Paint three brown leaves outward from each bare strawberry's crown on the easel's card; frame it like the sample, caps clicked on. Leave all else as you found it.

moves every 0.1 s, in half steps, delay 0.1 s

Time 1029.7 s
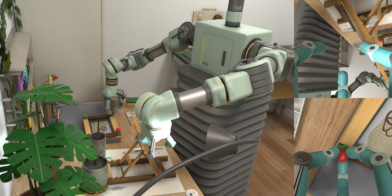C524 R465672586500600500404500473013t500485646i512507646m487507646e494623650 L517628463513575565410536477061t500539647i533481646m467481646e576564439

Rt500497499i502501499m498502499
Rt500497499i503502499m498502499
Rt500495500i505503500m496503500
Rt500496501i505503501m496502501
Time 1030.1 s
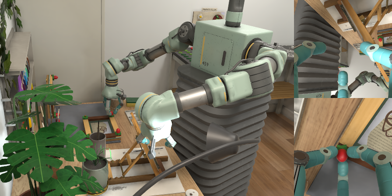C524 R465672586500600500404500473020t500481645i515508645m485509645e494624649 L517628463513575565410536477061t500539647i533481646m467481646e576564439

R504494501
R504476501t500499501i502501501e492492498
R498458499e482480496
R475454488499494502500e473482479
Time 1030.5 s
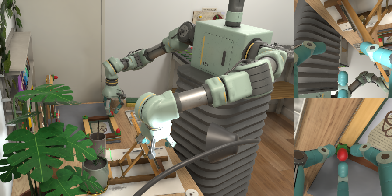C524 R465671586500600500404500473028t500478646i519511646m481511646e494623650 L517628463513574565410536477061t500539647i533481646m467481646e576564439

R445462474501486503500e467492454
R416480460501476504500e465510426
R405490455501474504500e468518412
R429498467499480504500
